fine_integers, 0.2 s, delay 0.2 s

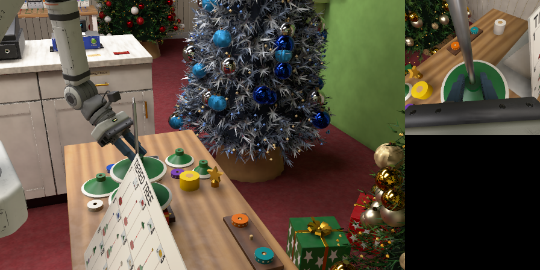R 471 14 922, 40 -65 -64, -86 -52 0, 29. Camera 83 -911 1429, 49 77 -41, 84 -54 0
47074,1378,92243,21993,-12455,10261,2896

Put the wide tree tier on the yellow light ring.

47097,1366,89364,21993,-12454,10267,0
